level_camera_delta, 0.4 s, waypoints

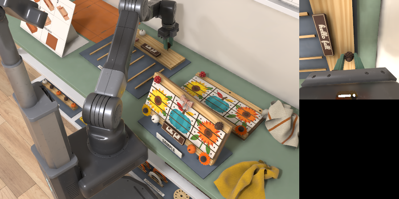R 76 1170 1484, 1 100 -1, 72 0 70, 29. Base. Camera 1229, -1 73 68, 100 2 0

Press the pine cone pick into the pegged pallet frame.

R499461500501500500490
